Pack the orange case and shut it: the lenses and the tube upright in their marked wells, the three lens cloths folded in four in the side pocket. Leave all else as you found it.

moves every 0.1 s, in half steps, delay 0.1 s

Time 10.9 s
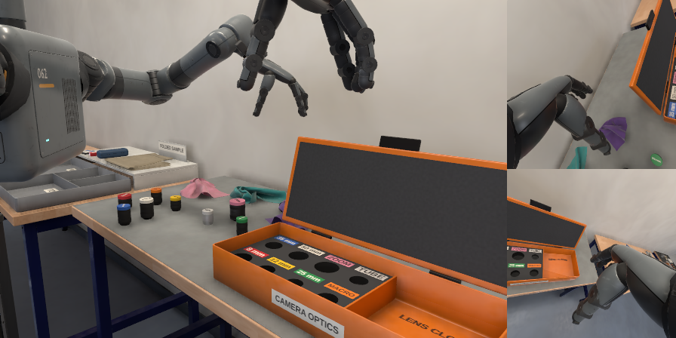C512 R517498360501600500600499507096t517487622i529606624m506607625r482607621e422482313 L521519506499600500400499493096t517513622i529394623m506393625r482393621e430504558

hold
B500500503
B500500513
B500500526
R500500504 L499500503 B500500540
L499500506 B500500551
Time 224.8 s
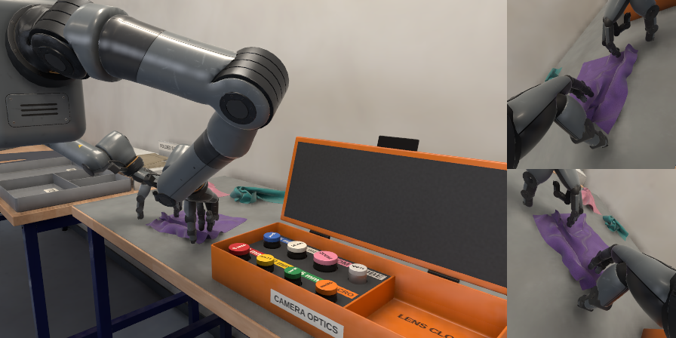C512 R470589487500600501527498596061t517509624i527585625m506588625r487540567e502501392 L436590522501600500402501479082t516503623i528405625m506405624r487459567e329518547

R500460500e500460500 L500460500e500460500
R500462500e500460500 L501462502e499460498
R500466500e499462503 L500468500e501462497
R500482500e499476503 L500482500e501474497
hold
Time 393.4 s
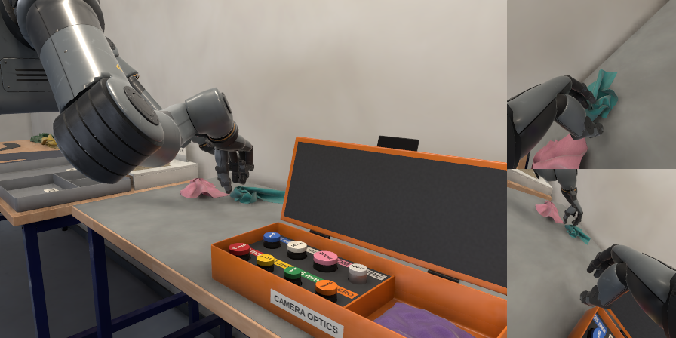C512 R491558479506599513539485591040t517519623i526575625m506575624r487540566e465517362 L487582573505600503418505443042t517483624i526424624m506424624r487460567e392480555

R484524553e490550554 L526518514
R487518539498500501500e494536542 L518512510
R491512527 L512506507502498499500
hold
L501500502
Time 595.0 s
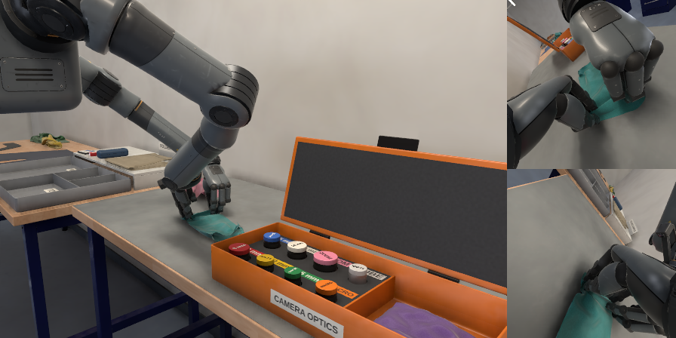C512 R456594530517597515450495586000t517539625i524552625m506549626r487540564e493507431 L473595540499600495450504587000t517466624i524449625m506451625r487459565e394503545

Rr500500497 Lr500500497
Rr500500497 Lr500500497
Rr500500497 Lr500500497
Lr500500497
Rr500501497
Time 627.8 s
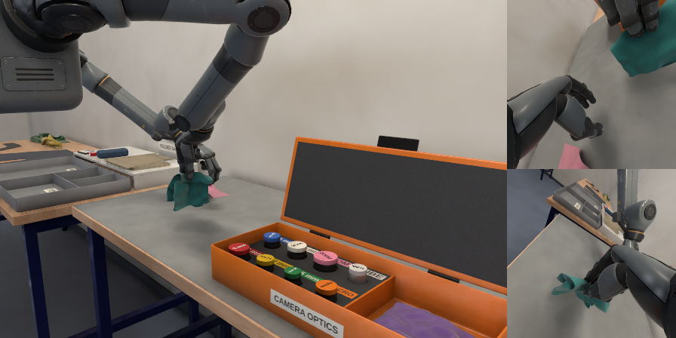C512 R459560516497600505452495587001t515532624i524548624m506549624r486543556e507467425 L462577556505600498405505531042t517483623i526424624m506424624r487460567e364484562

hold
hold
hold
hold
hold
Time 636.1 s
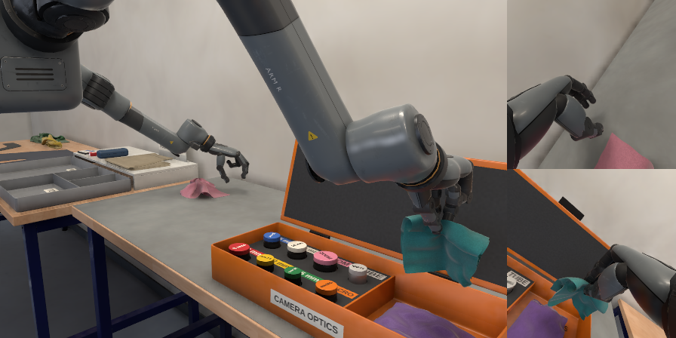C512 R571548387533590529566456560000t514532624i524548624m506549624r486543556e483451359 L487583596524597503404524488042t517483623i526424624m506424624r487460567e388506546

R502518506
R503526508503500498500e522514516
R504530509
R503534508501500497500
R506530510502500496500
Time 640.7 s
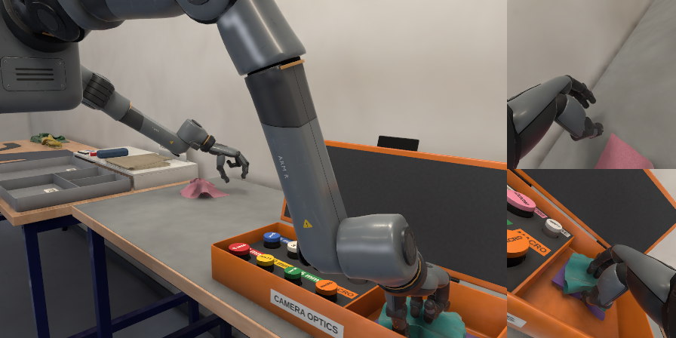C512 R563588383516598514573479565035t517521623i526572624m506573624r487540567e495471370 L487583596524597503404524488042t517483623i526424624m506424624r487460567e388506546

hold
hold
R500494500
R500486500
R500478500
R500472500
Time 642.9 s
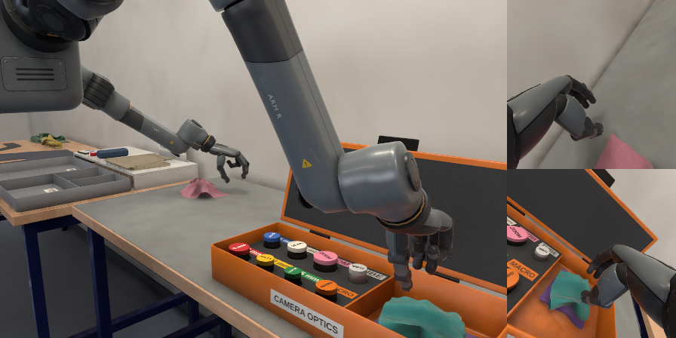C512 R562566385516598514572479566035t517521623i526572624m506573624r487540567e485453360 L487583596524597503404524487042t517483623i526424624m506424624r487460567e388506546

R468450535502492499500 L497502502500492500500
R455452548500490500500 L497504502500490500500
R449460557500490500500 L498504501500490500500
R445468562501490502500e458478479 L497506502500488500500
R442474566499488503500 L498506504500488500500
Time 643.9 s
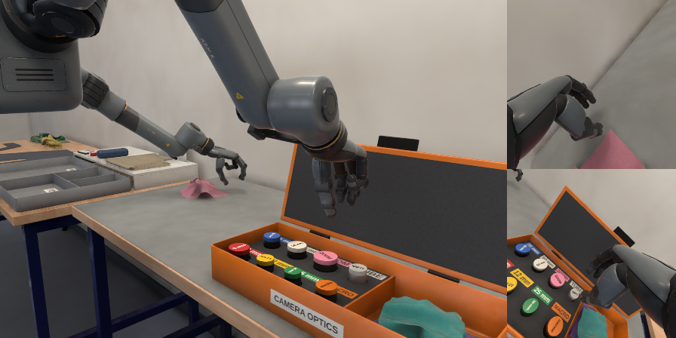C512 R536548413513598516558480579035t517521623i526572624m506573624r487540567e466443350 L485585598523597507408524469042t517483623i526424624m506424624r487460567e384506549

R470502538499492503500e521482518 L498502501500494500500
R468504539498492501500e527472528 L499502503500494500500
R462502548498490501500 L500504500500492500500
R454504558497488502500 L498504501500490500500
R452502562497488502500 L497504502500490500500
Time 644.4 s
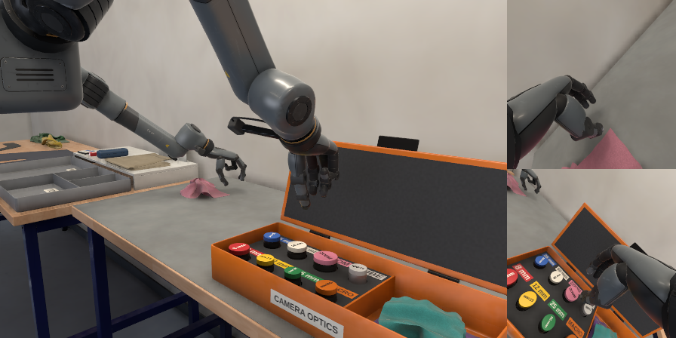C512 R527549425510598516551481584035t517521623i526572624m506573624r487540567e473437357 L485586598522597509410524463042t517483623i526424624m506424624r487460567e383505549

R448504564497486502500 L498504504500490500500
R452502562498486501500 L497504502500492500500
R456502557498488501500 L498502501500492500500
R460500552498488501500 L498502501500492500500
R463500550498490501500 L498502501500492500500
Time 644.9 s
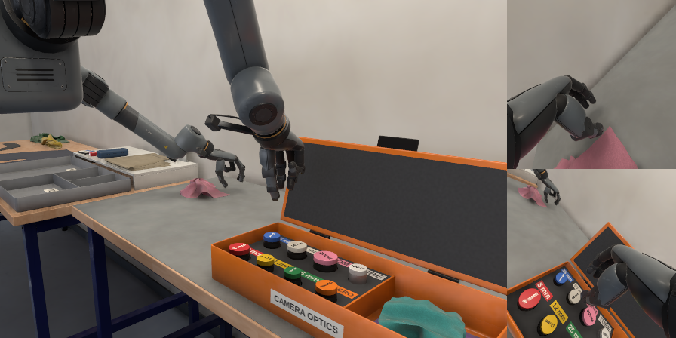C512 R514550440507599514541484590035t517521623i526572624m506573624r487540567e480434366 L485587599522597511414524456042t517483623i526424624m506424624r487460567e383504550

R465502549498490501500 L498504501500494500500
R468502539499492503500 L498502501500494500500
R478500528501494502500 L498502501
R489500516500496500500
hold
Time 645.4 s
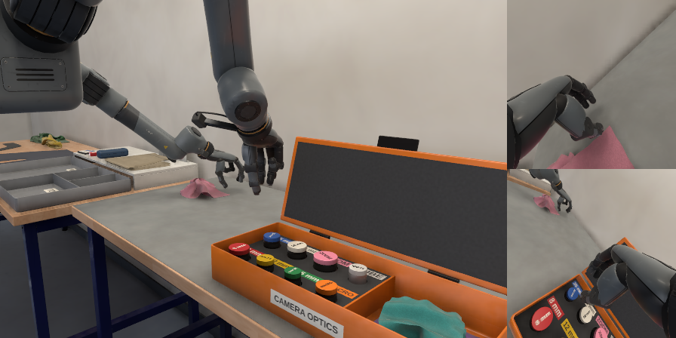C512 R506550450505599513535486593035t517521623i526572624m506573624r487540567e484432375 L484588599521597512416524452042t517483623i526424624m506424624r487460567e383503551

hold
hold
L500504500
L500506500
L500510500
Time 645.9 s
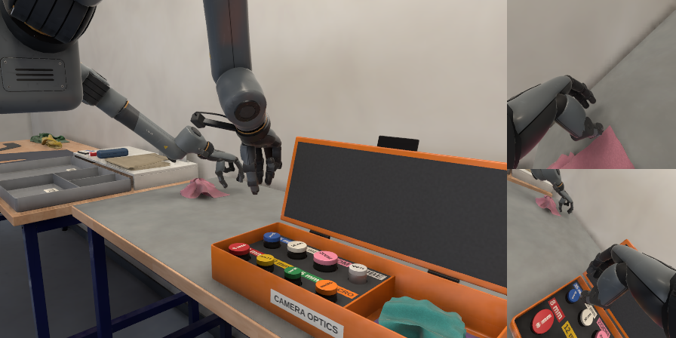C512 R506551451505599513534486593035t517521623i526572624m506573624r487540567e484432376 L484588599521597512416524452042t517483623i526424624m506424624r487460567e384504550

L500512500
L500516500
L500518500
L499518498500498500500
L499514498
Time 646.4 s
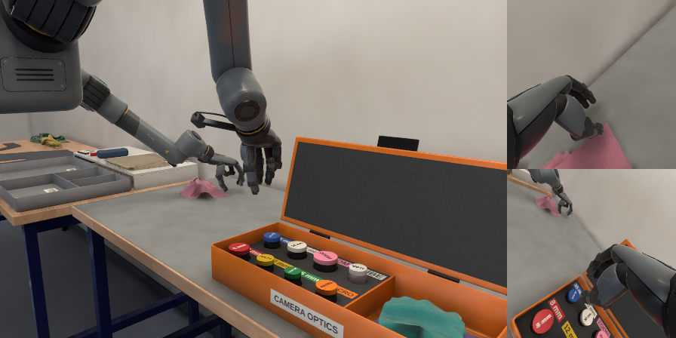C512 R506551451505599513534486593035t517521623i526572624m506573624r487540567e484432376 L484592599521597512416524452042t517483623i526424624m506424624r487460567e385509546

L498512501
L498508501
hold
L500504500
R501500502 Lt499500501
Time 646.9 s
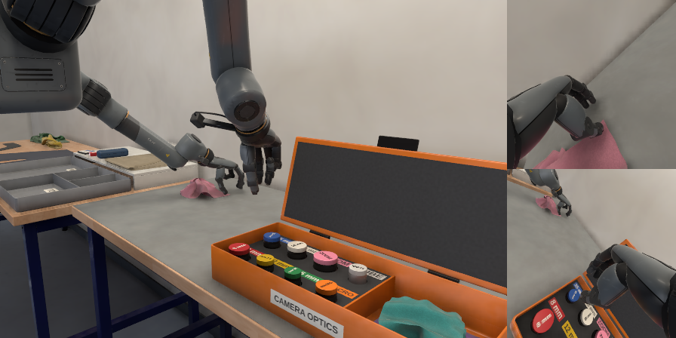C512 R506550450505599513534486593035t517521623i526572624m506573624r487540567e484432376 L484594599521597512416524451042t517482623i526424624m506424624r487460567e386511544

hold
L500504500t499501501
L504504495500502500500
L508504490500504500500
L514504481502506499500
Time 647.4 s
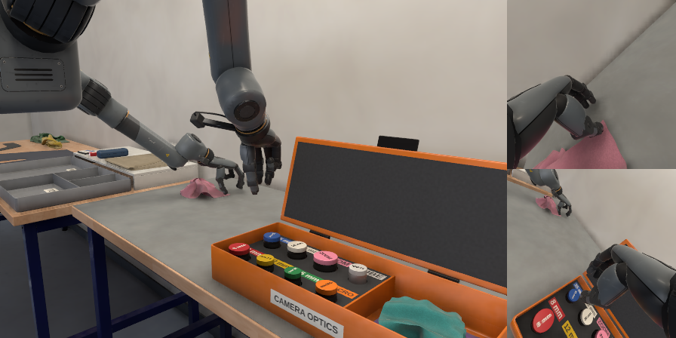C512 R506550450505599513534486593035t517521623i526572624m506573624r487540567e484432376 L484593598521597511416524452042t516482624i526424624m506424624r487460567e387510544

L518506472502508499500
L521506465500508500500
L523504462499508498500t504501500
L522504464499508498500t505502500
L520504468499508498500t505502500
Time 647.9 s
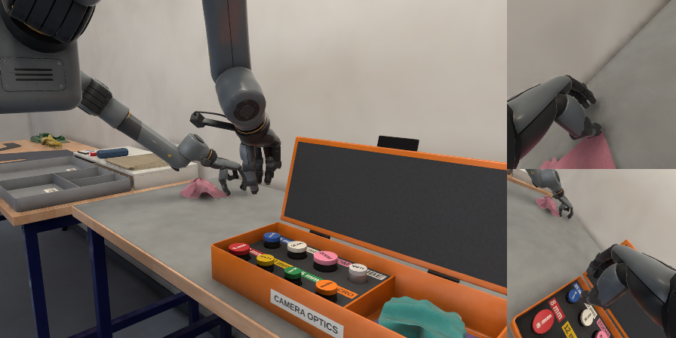C512 R506550451505599513534486593035t517521623i526572624m506573624r487540567e484432376 L489593592522597511413524458042t514482623i526424624m506424624r487460567e388511543

L520504468499508498500t505502500
L518504469500506500500t505501500
L515504471500506500500
L512504478t504501501
L507504486
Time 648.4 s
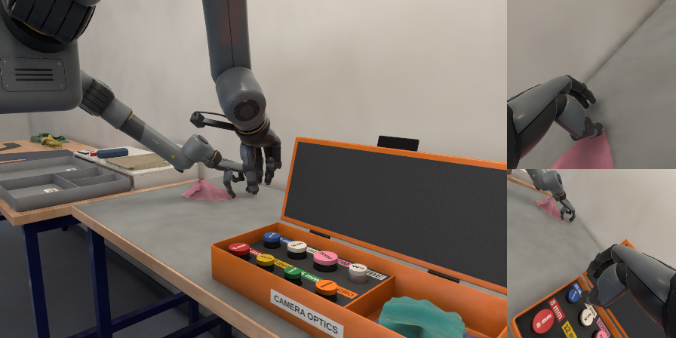C512 R506550450505599513534486593035t517521623i526572624m506573624r487540567e484431376 L493594586522597510410524463042t517482623i526424624m506424624r487460567e390511542

L505504490499502498500
hold
Lt502501500
hold
L504504488500504500500
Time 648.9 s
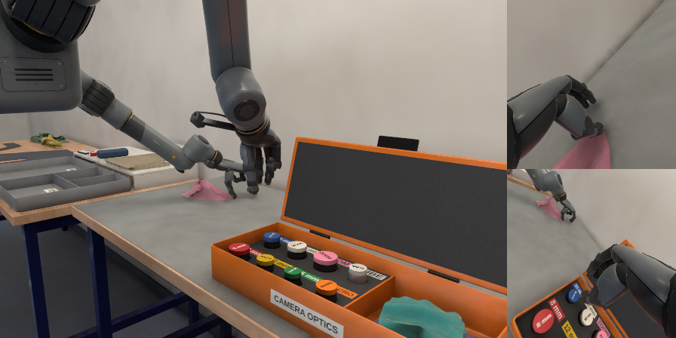C512 R506550450505599513534486593035t517521623i526572624m506573624r487540567e484431376 L493593585522597509410524464042t518483624i526424624m506424624r487460567e390511542

L507504477500510500500
L510504467500516500500
L512504459499520498500
L511504455499522498500
L508504452500520500500t502502501
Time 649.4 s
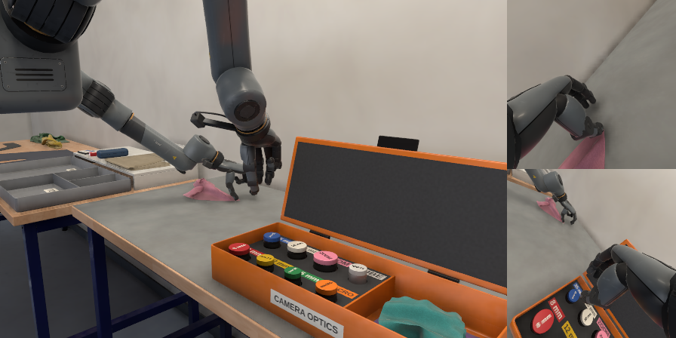C512 R506550451505599513534486593035t517521623i526572624m506573624r487540567e484431376 L495594577523597506406524477042t517482623i526424624m506424624r487460567e389512541

L505504452500518500500
L501504454497514499500t502503501
L497504454497512499500
L494504454499510498500t502503500
L493504452500510500500
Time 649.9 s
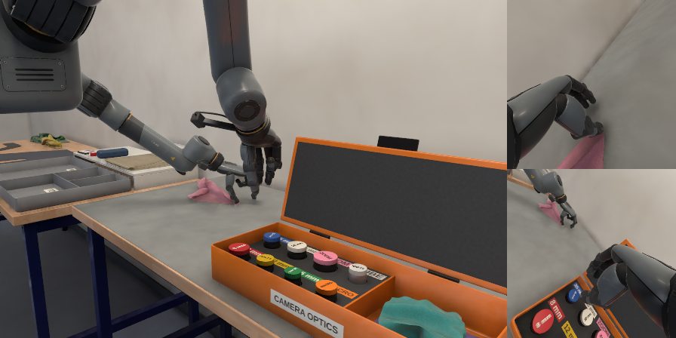C512 R506550451505599513534486593035t517521623i526572624m506573624r487540567e484431376 L496594566524597503404524489042t517482624i526424624m506424624r487460567e386511544

L493504452500510500500
L494504454499510498500
L494504457497510499500t501503500
L492504455498510501500
L493504452500510500500
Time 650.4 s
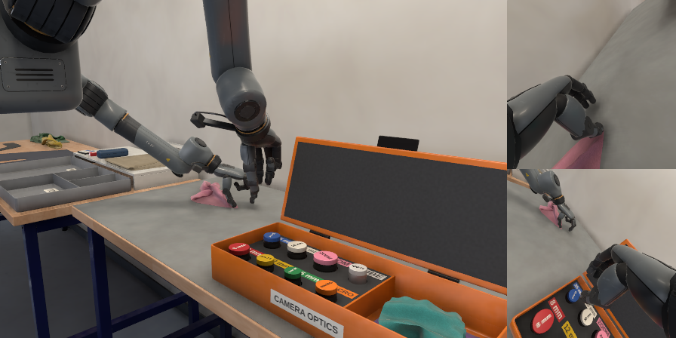C512 R506550451505599513534486593035t517521623i526572624m506573624r487540567e484431376 L494594555524597501403524498043t517483623i526424624m506424624r487460567e383510546

L494504454500508500500
L492504455500508500500
L494504454498508501500t502501500
L494504454497506499500
L496504453
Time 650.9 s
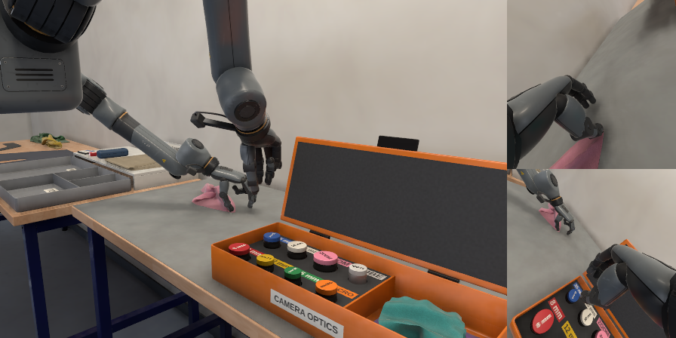C512 R506550451505599513534486593035t517521623i526572624m506573624r487540567e484431376 L493594545524597499403524504043t517484623i526424624m506424624r487460567e382509547

L496504453500502500500t502501501
L496504453t502501501
L496504453
L496506453
L496506453e509496499
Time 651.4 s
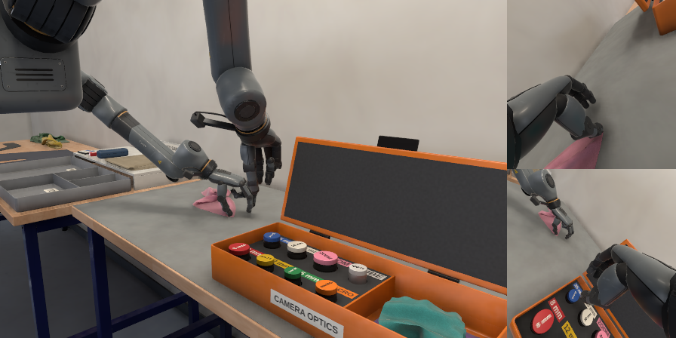C512 R506550451505599513534486593035t517521623i526572624m506573624r487540567e484431376 L492594533524597499403524505042t516483624i526424624m506424624r487460567e383507548

L498506452e512496497
L499506451497498499500e514496496
L503506448497494499500t504501500e517498494
L506506451497492499500e521498491
L511506450498490501500e527500487
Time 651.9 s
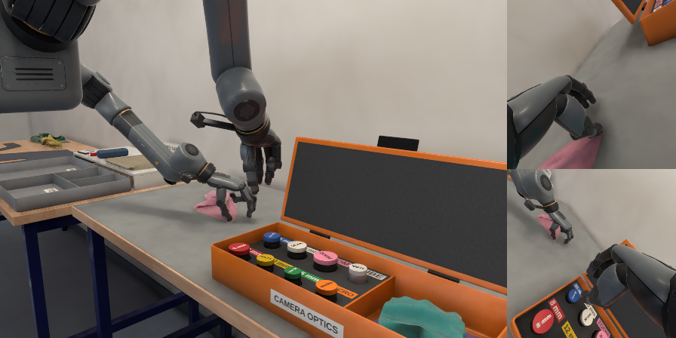C512 R506550451505599513534486593035t517521623i526572624m506573624r487540567e484432376 L493594522524597500403524502042t516482623i526424624m506424624r487460567e388505548

L515506453500486500500e530502483
L517506453500484500500t504501501e532504479
L519506455499482498500e530508476
L520506457497482499500
L518508458498482501500
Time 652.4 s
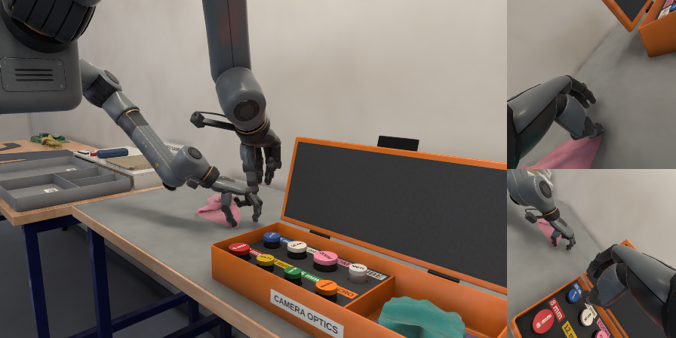C512 R506550451505599513534486593035t517521623i526572624m506573624r487540567e484432376 L497594512524597503404524488043t516483624i526424624m506424624r487460567e396505543

L515508464500484500500
L510508472499490498500t505500500
L505508482499494498500
Lt505500500
hold
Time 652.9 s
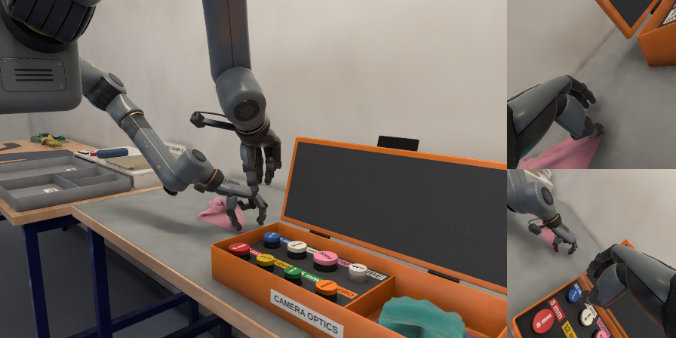C512 R506550451505599513534486593035t517521623i526572624m506573624r487540567e484431376 L500594507523597505405524480043t517483624i526424624m506424624r487460567e399506539

Lt504500500
L498504494
L500494493t504499500
L501478497
L499458503t499500500e501470521
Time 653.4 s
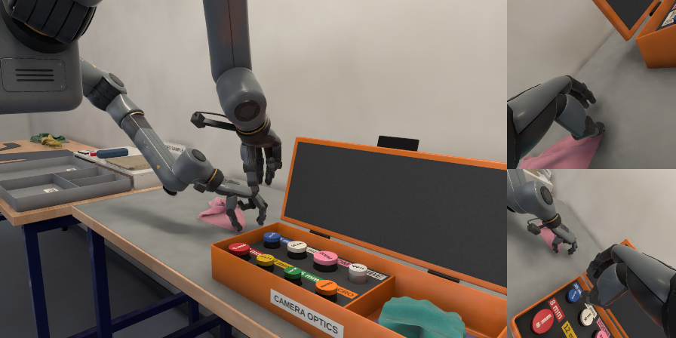C512 R506551450505599513534486593035t517521623i526572624m506573624r487540567e484432376 L500592506524597505405524480042t521482624i526424624m506424624r487460567e399506540

L491444508t497500500e498458530
L478444528501498502500e483454540
L461452551499496503500t498500500e465454549
L451464565498494504500e454454551
L446472568499494506500t499500500
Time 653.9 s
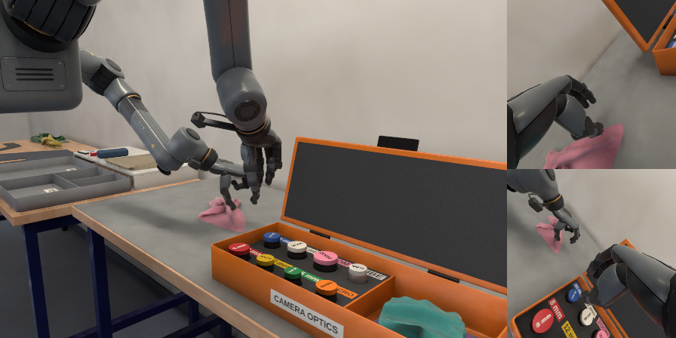C512 R506550450505599513534486593035t517521623i526572624m506573624r487540567e484432376 L493579516522597505405523477042t518482624i526424624m506424624r487460567e393494551

L445476571499494506500
L445476571499494506500
L445480571499496506500e444460531
L445482571499496506500e448458526
L445486571498494504500e445464521
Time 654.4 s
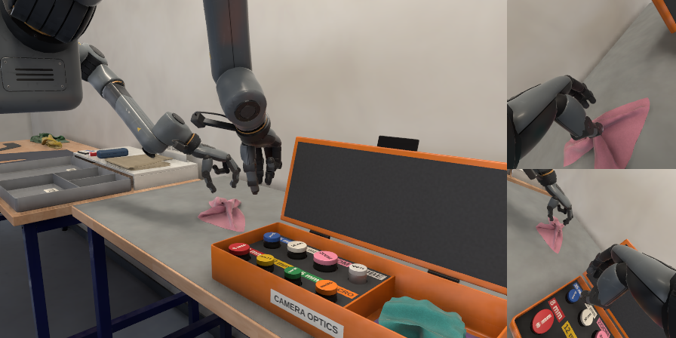C512 R506550451505599513534486593035t517521623i526572624m506573624r487540567e484431376 L478573535517598505406518472042t517482624i526424624m506424624r487460567e377484560

L447490572499494506500e443466518
L443494574499494506500e447474513
L443498574499494506500e444476510
L444500572499494506500e449478506
L445500571499494506500e453476504
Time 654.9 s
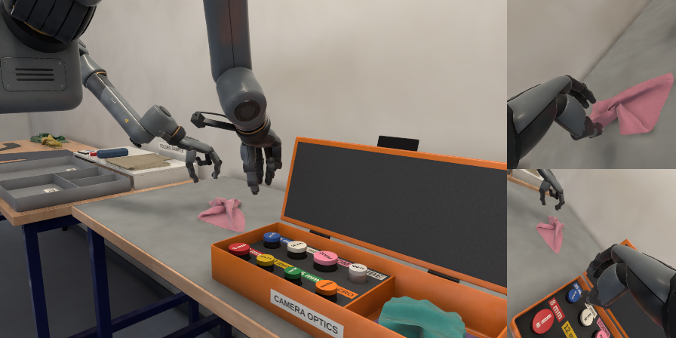C512 R506550451505599513534486593035t517521623i526572624m506573624r487540567e484431376 L464571552513599504407514467042t517482624i526424624m506424624r487460567e365478563

L451500565499494503500e461482502
L460500552499496503500
L470502538499496503500
L478502526
L490500514
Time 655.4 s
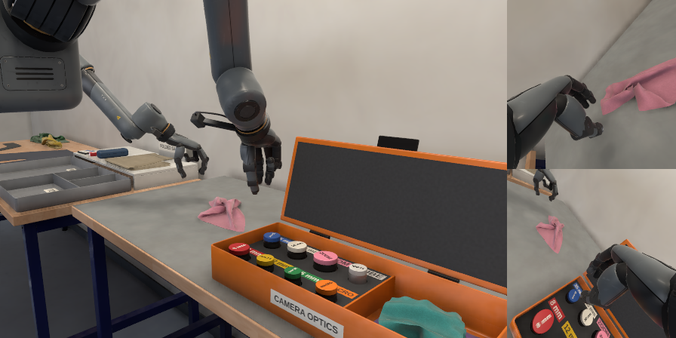C512 R506550451505599513534486593035t517521623i526572624m506573624r487540567e484431376 L453572567510599504408511463042t517482624i526424624m506424624r487460567e354473563

hold
hold
hold
R498500501501500502500
R497498502503498505500
R495498503504496507500e497508488
